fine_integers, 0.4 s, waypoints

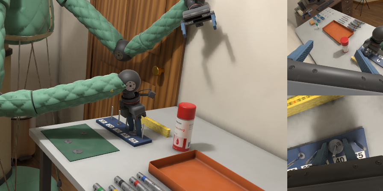R 721 -308 26, 17 20 -97, 74 -67 0, 39. L 899 -124 420, 23 -83 -51, -92 -1 -39, 110. Camera 963 -1548 570, -17 94 -30, 97 21 11
72093,-30781,2625,-27524,-12196,-3633,3861,89883,-12376,41979,15332,-18803,12637,11000

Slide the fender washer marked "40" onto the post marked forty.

72085,-30776,2560,-27562,-12157,-3691,5362,89900,-12396,41936,15340,-18797,12643,11000
